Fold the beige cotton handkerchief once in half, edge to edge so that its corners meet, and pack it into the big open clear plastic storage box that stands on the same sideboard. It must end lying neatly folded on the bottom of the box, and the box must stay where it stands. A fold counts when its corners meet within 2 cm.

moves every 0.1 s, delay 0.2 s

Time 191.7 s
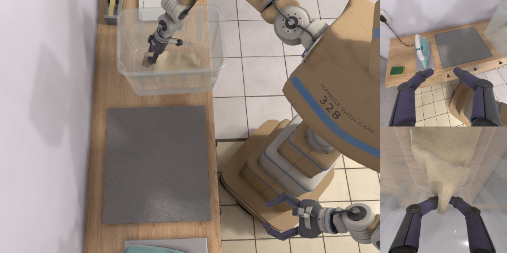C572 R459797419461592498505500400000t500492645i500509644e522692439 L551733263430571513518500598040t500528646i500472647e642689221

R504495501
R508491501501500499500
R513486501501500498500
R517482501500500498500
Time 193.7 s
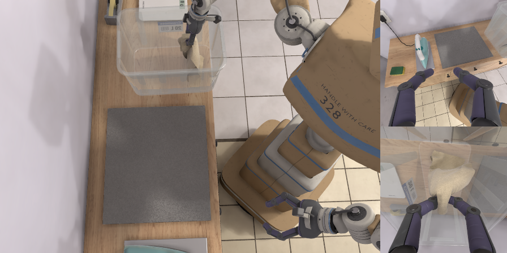C572 R501767423479598499505500400000t500492646i500509644e553671451 L551733263430571513518500598040t500528646i500472647e642689221

R518490501
R512493500500500498500
R507496500
hold
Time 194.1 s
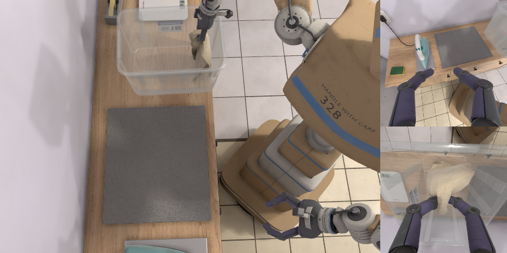C572 R508764423481598499505500400000t500492646i500509645e559667451 L551733262430571513518500598040t500528646i500472647e642689221

hold
hold
hold
hold
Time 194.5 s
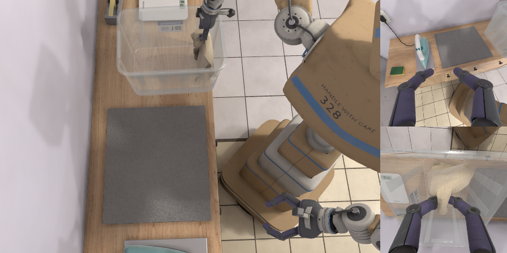C572 R509763423483598499505500400000t500492646i500509645e559667451 L551733263430571513518500598040t500528646i500472647e642689221

hold
hold
hold
hold
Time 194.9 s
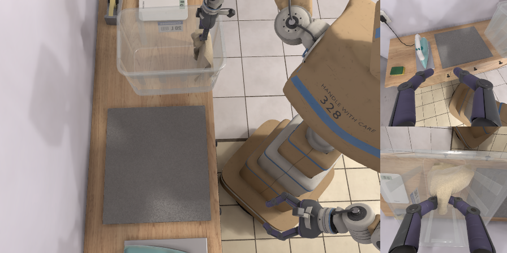C572 R509763423483598499505500400000t500492646i500509645e559667451 L551733263430571513518500598040t500528646i500472647e642689221

hold
hold
hold
hold
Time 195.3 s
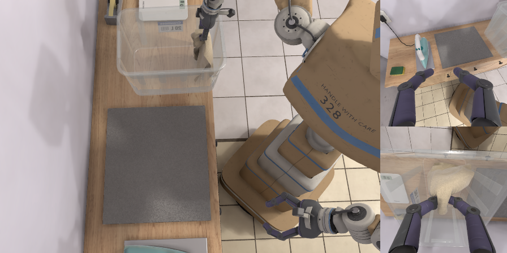C572 R509763423483598499505500400000t500492646i500509645e559667451 L551733263430571513518500598040t500528646i500472647e642689221

hold
hold
hold
hold
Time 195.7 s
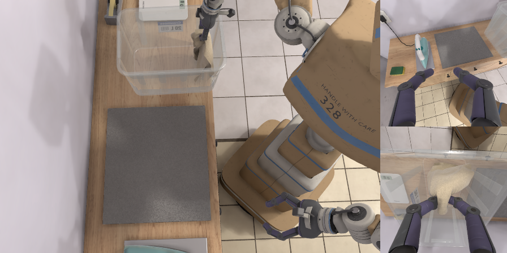C572 R509763423483598499505500400000t500492646i500509645e559667451 L551733263430571513518500598040t500528646i500472647e642689221

hold
hold
hold
R501495501500501501500
R499492502500503502500e504501501
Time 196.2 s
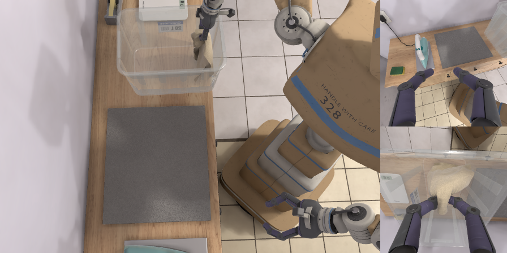C572 R509763423483598499505500400000t500492646i500509645e559667451 L551733263430571513518500598040t500528646i500472647e642689221

R497487504500506502500
R496482505500509503500
R495479506500511504500
R494478506500512504500
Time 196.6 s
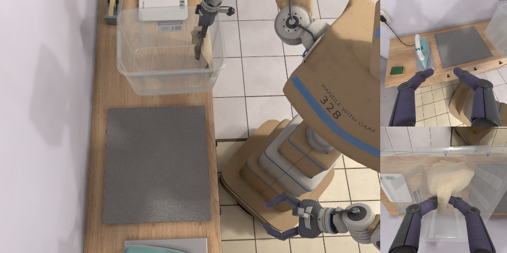C572 R507758425480598501496500400000t500492646i500509645e562665450 L551733263430571513518500598040t500528646i500472647e642689221

R493481507501513504500
R494485507501514504500e500500500
R495489507501514503500e497506503
R495492507501514502500e494504502
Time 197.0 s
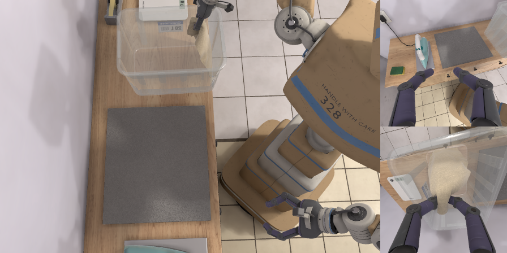C572 R504751427475597506477500403000t500492646i500509644e564663449 L551733262430571513518500598040t500528646i500472647e642689221

R496493507501514502500e492498498
R497493507501514502500
R497494507501514502500
R498495508501515502500
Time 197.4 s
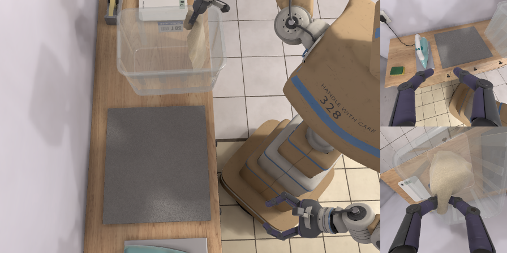C572 R501748431474596514455500411000t500492646i500509644e562663449 L551733263430571513518500598040t500528646i500472647e642689221

R499496508502515502500
R499496508502514502500
R500497507501513502500e494493495
R501497506501511502500e495492495
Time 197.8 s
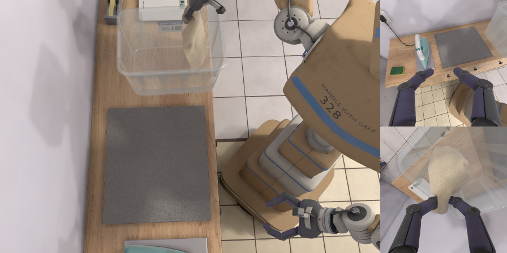C572 R500747435475595521436501423000t500492646i500509644e558661448 L551733263430571513518500598040t500528646i500472647e642689221

R501497505501508502500
R501498503500506501500
hold
R502498501500501500500
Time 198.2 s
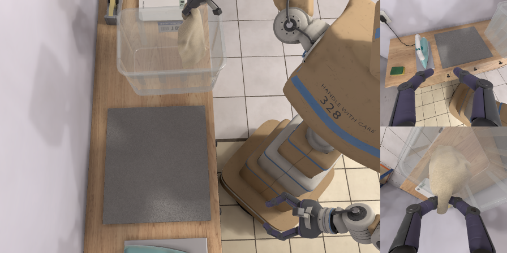C572 R499747436476594524429500430000t500492646i500509644e557658446 L551733262430571513518500598040t500528646i500472647e642689221

R502498500
hold
hold
hold
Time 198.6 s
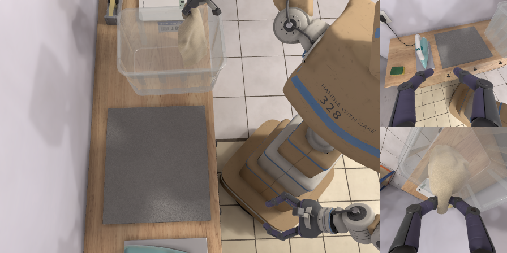C572 R499747436476594525428500431000t500492646i500509644e556658446 L551733263430571513518500598040t500528646i500472647e642689221

hold
hold
hold
hold
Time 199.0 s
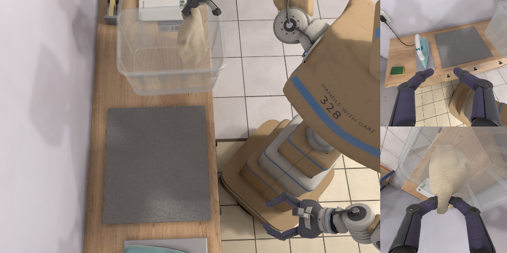C572 R499747436476594525428500431000t500492646i500509644e556658446 L551733263430571513518500598040t500528646i500472647e642689221

hold
hold
hold
hold
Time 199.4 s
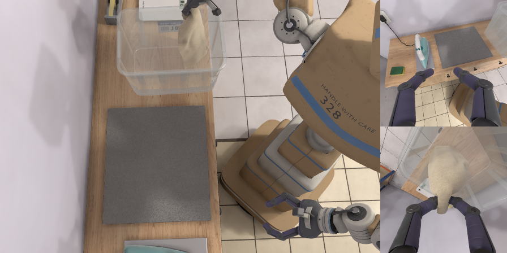C572 R499747436476594525428500431000t500492646i500509644e556658446 L551733263430571513518500598040t500528646i500472647e642689221

hold
hold
hold
hold
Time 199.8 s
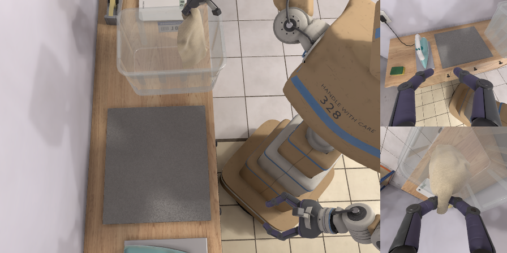C572 R499747436476594525428500431000t500492646i500509644e556658446 L551733263430571513518500598040t500528646i500472647e642689221

hold
hold
hold
hold
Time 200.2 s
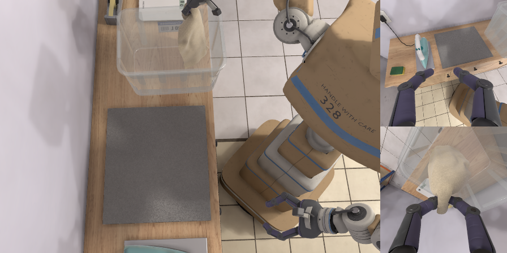C572 R499747436476594525428500431000t500492646i500509644e556658446 L551733263430571513518500598040t500528646i500472647e642689221

hold
hold
hold
hold
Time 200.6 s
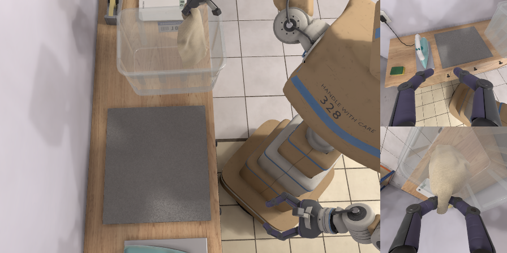C572 R499747436476594525428500431000t500492646i500509644e556658446 L551733263430571513518500598040t500528646i500472647e642689221

hold
hold
R502499499500498500500
R502499498500496500500
R503499497500494500500
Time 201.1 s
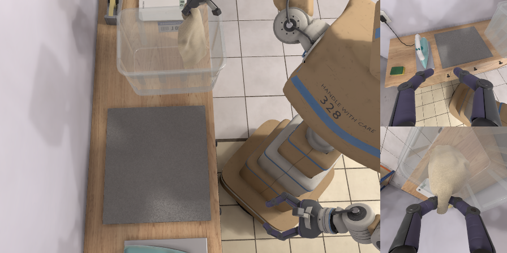C572 R499747436476594524428500430000t500492646i500509644e557658446 L551733263430571513518500598040t500528646i500472647e642689221

R503499495500491500500
R504500494499489500500
R504501493499488500500
R504500493500488500500
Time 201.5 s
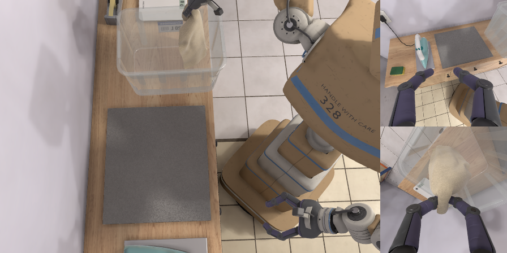C572 R500747435474594522436500423000t500492646i500509644e559659447 L551733263430571513518500598040t500528646i500472647e642689221

R505500493500488499500
R505501493499488499500
R505501493499488499500
R506500494500488499500
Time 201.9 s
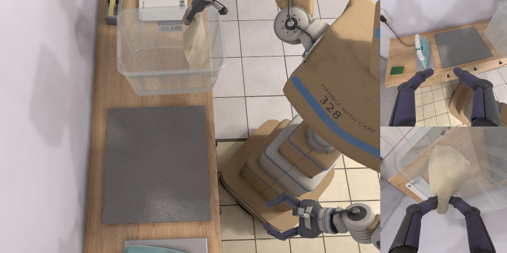C572 R501748431471594515453500412000t500492646i500509645e562661448 L551733262430571513518500598040t500528646i500472647e642689221

R507500494500488499500e507511506
R507501494500488500500e508517509
R507502495500488500500e508514507
R507502494500488499500e506508504
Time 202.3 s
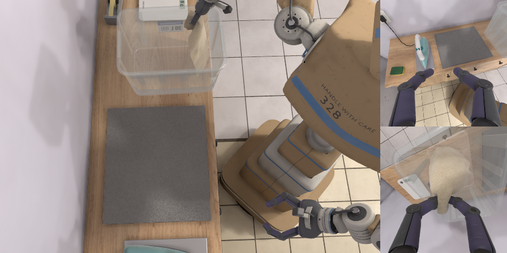C572 R503749428470595510470500405000t500492646i500509645e566665451 L551733262430571513518500598040t500528646i500472647e642689221

R508501493500487499500
R508501494500488499500
R508501494499488499500
R507502494499488499500
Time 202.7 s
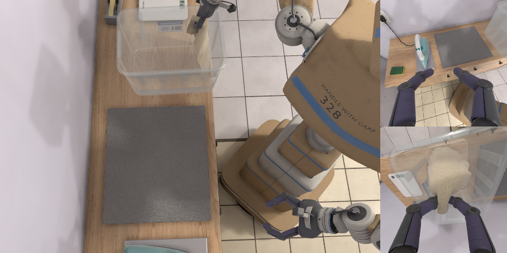C572 R505750426469595505486501401000t500492646i500509645e569668452 L551733263430571513518500598040t500528646i500472647e642689221

R507501495500490499500
R506501496500493499500e501506502
R504500498500495500500e501507502
R503499499e501505502
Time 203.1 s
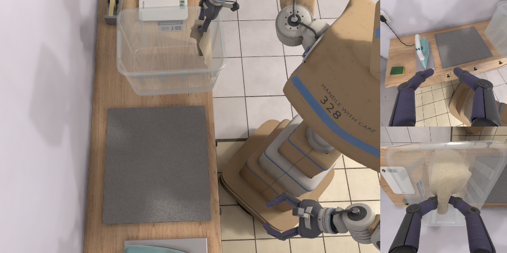C572 R508752423471596499503500400000t500492646i500509645e571670453 L551733263430571513518500598040t500528646i500472647e642689221

hold
hold
hold
hold
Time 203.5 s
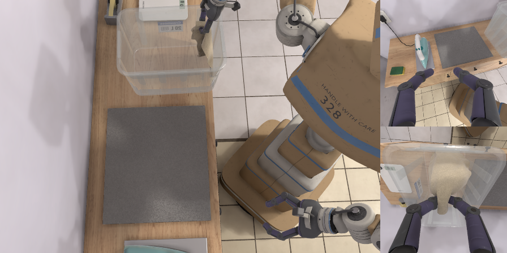C572 R509752423470595499505500400000t500492646i500509645e572672453 L551733263430571513518500598040t500528646i500472647e642689221

hold
hold
hold
hold
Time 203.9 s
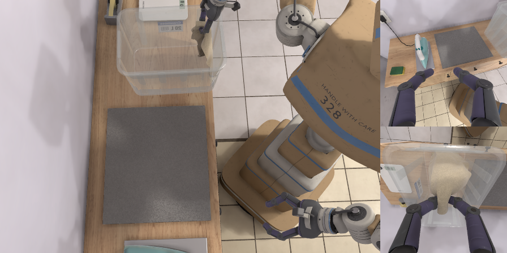C572 R508752423470596499505500400000t500492646i500509645e572672453 L551733263430571513518500598040t500528646i500472647e642689221

hold
hold
R502499503
R501499506500501499500e500505502
R501499510500502499500e500509502
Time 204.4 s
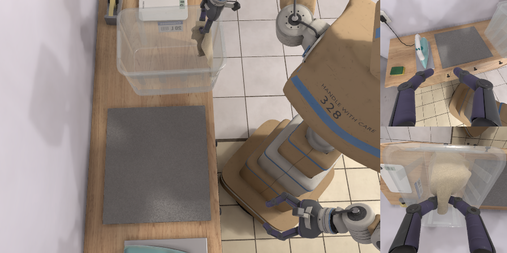C572 R509752423470596499505500400000t500492646i500509645e572672453 L551733262430571513518500598040t500528646i500472647e642689221

R500500512500502499500e501510503
R500504513500503498500
R501507510500504497500
R502510502501504497500
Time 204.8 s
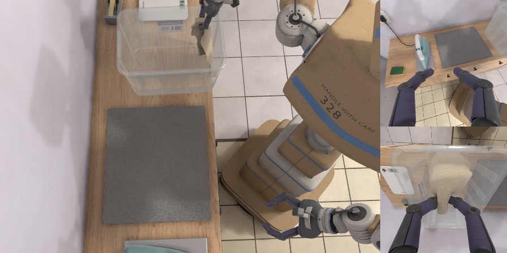C572 R508753428473596499502500400000t500492646i500509645e573675454 L551733263430571513518500598040t500528646i500472647e642689221

R503511493501503497500
R502508486
R501504484500500499500
R500502484e484495498
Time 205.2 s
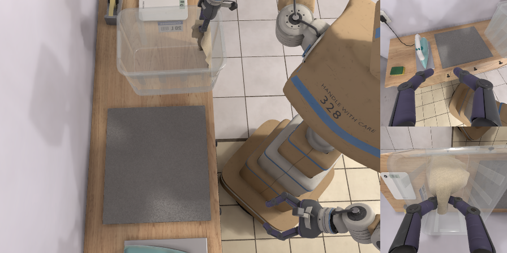C572 R508758426477597501497500400000t500492646i500509645e567676454 L551733262430571513518500598040t500528646i500472647e642689221

R497502484e480490495
R493503486e478493495
R489503488499500500500
R487503491
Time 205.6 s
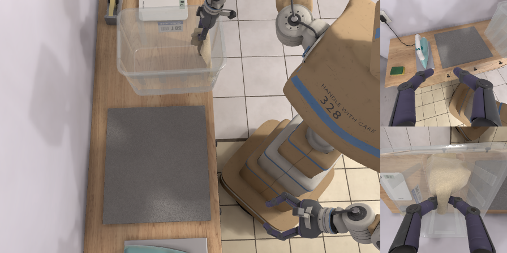C572 R506760419477597501498501400000t500492646i500509645e559673453 L551733262430571513518500598040t500528646i500472647e642689221

R487504492
R487504494
R486505495
R486505497
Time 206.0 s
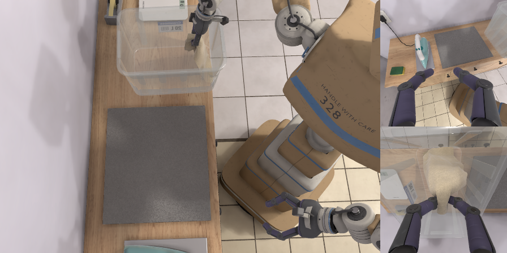C572 R500762416478597500498500400000t500492646i500509645e550675452 L551733263430571513518500598040t500528646i500472647e642689221

R486506499500499500500
R486506501
R486506501
R487507501501499501500
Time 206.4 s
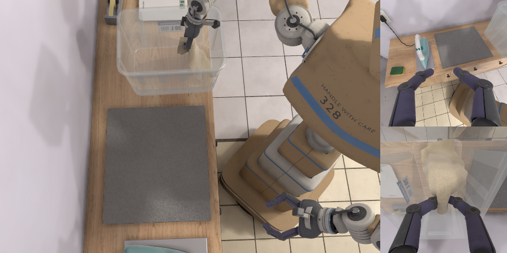C572 R493765415478598500499500400000t500492646i500509645e544677450 L551733263430571513518500598040t500528646i500472647e642689221

R487508502
R487508502500499501500
R488509502
R489509503500499502500
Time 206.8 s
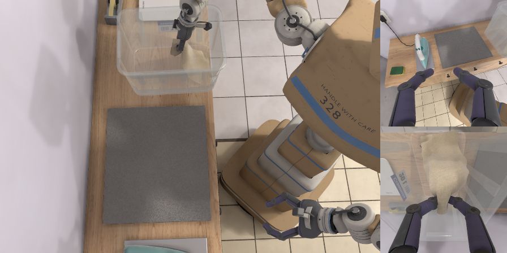C572 R487769416478597500500500400000t500492646i500509645e539679449 L551733262430571513518500598040t500528646i500472647e642689221

R489509503
R490509503500499502500
R492509503
R494506502500500502500
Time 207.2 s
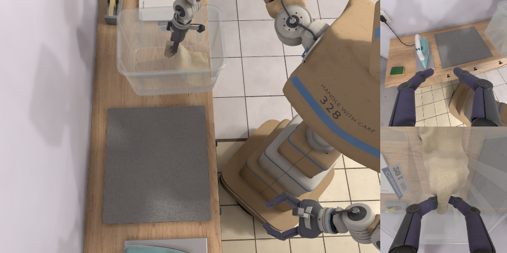C572 R481774417476597500501500400000t500492646i500509645e536681448 L551733263430571513518500598040t500528646i500472647e642689221

R496503501
hold
R501499501
hold
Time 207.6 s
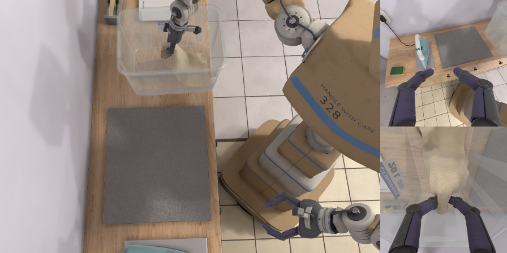C572 R479777418474597500501500400000t500492646i500509645e535682447 L551733263430571513518500598040t500528646i500472647e642689221

hold
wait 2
R500501500500500501500
R497504500500499503500
R493509501500499505500
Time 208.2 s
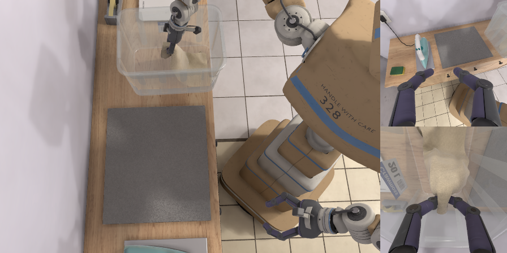C572 R478777418473596500501500400000t500492646i500509645e535682447 L551733262430571513518500598040t500528646i500472647e642689221

R491514501500499507500
R489517501500499509500
R488518501499499510500t500517491i500478489
R488518502499499510500t500521488i500474485
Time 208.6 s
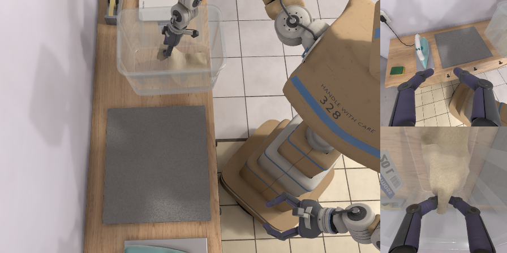C572 R474783418465594499503500400000t500492646i500509645e533684447 L551733263430571513518500598040t500528646i500472647e642689221

R488517502500500510500t500523487i500470482e494512498
R488518501500500511500t500526484i500467478
R487518501499499511500t500529481i500463474
R488518502499499511500t500530480i500462472
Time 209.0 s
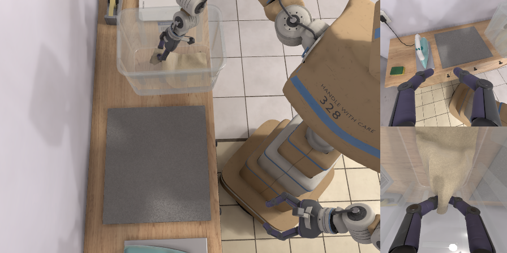C572 R467793419450586498503500400000t500492645i500509644e531689446 L551733263430571513518500598040t500528646i500472647e642689221

R489518502500500511500
R489517502500500511500
R490515502500500510500
R492511501500500508500
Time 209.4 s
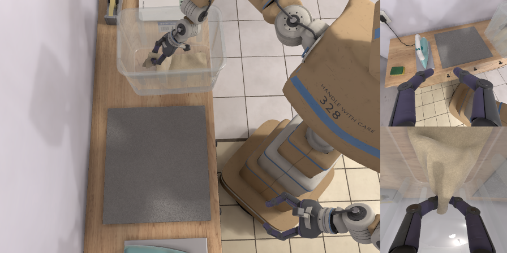C572 R461800420438579498503500400000t500492645i500509644e524694441 L551733263430571513518500598040t500528646i500472647e642689221

R496506500500500506500t500527483i500464476
R499502500t500522487i500471483
R501500500t500517491i500479489
Rt500514493i500482492
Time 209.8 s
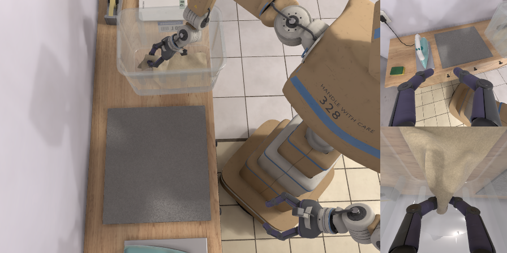C572 R458804420432573498503501400000t500492645i500509644e519698437 L551733263430571513518500598040t500528646i500472647e642689221

hold
hold
R500499500500500501500
R497501499501500502500
R494503499503500503500
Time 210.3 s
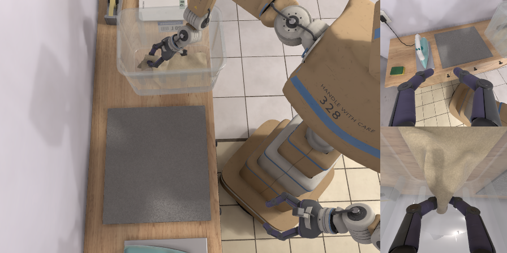C572 R458804420432573498503500400000t500492646i500509645e518699436 L551733262430571513518500598040t500528646i500472647e642689221

R492504499504500504500
R491505498504500504500
R491505498503500504500
R493504499503500504500
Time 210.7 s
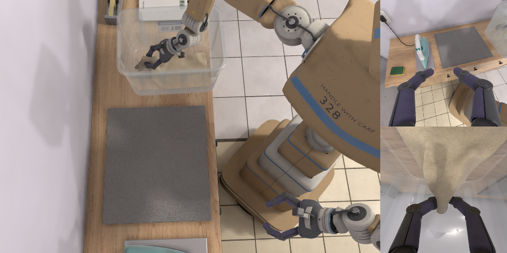C572 R454807419428569501503505400000t500492646i500509645e515702432 L551733262430571513518500598040t500528646i500472647e642689221

R496502499e498508494
Rt500509495i500488494
Rt500500498i500498499
R501497499500500501500t500494501i500505502
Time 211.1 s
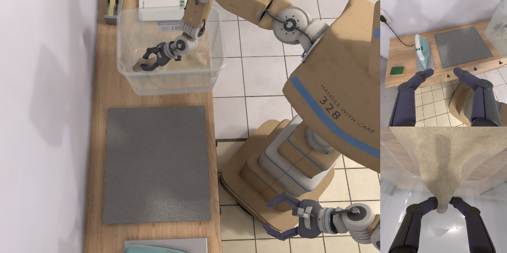C572 R451808419426567503503508400001t500492646i500509645e513705429 L551733263430571513518500598040t500528646i500472647e642689221

R501498500t500493501i500507503
Rt500494501i500507502
Rt500498500i500503501
R502498500i500501500
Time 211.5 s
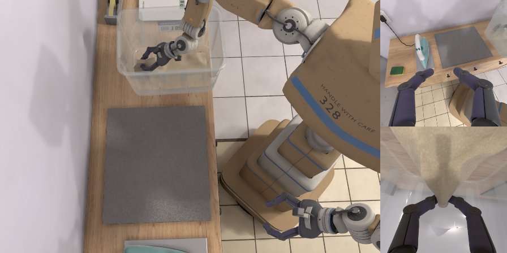C572 R451808419425567503503508400015t500484646i500515647e513706429 L551733262430571513518500598040t500528646i500472647e642689221

Rt500498500i500502500
hold
hold
hold
Rt500498500i500502500
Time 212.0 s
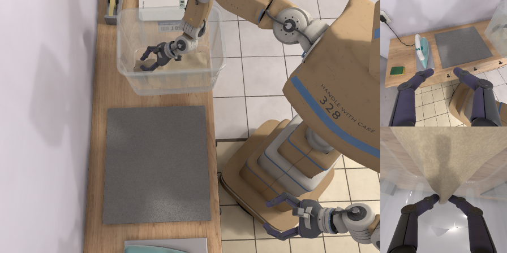C572 R451808419425567503503508400021t500481646i500518647e513705429 L551733263430571513518500598040t500528646i500472647e642689221

hold
Rt500499500
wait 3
R502498500t500489500i500511500
R504498500500501499500t500477500i500523500
R506498500499501498500t500477500i500524500
R507498499499501498500
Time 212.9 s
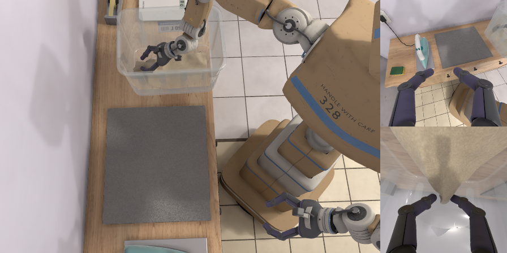C572 R452808419426567504503508400043t500469647i500529647e513705430 L551733263430571513518500598040t500528646i500472647e642689221

R509499499499501498500i500508499
R509498500499501498500
R509498500499501498500
R509498499498502498500
